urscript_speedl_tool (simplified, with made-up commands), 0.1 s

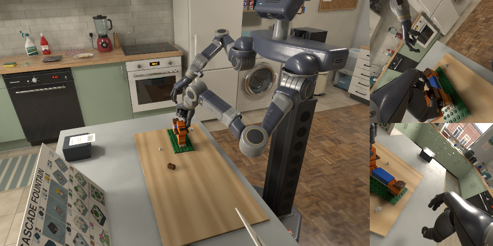R -35 568 1323, 0 100 0, -97 0 -23, 51, tips 15 14 124, 24 80 126, 6 79 125, -10 40 66, -21 39 59. L -13 577 1060, -19 98 -4, 21 0 -98, 16, tips 18 -25 107, 18 -66 109, 7 -44 63, -10 -42 56, -22 -42 51. Base. Camera 699, -1 47 88, 100 3 0

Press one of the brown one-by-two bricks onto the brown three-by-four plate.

right: speedl(in_tool([0.000, 0.000, 0.000, 0.00, 0.00, 0.00]), a=5)
right: rq_move(121)
right: set_thumb([0.000, 0.000, 0.000])
right: set_index([0.000, 0.000, 0.000])
right: set_middle([0.000, 0.000, 0.000])
right: set_ring([0.000, 0.000, 0.000])
right: set_little([0.000, 0.000, 0.000])
left: speedl(in_tool([0.004, 0.001, 0.012, 0.00, 0.00, 0.00]), a=5)
left: rq_move(253)
left: set_thumb([0.000, 0.000, 0.000])
left: set_index([0.000, 0.000, 0.000])
left: set_middle([0.000, 0.000, 0.000])
left: set_ring([0.000, 0.000, 0.000])
left: set_little([0.000, 0.000, 0.000])
set_base([0.000, 0.000, 0.00])
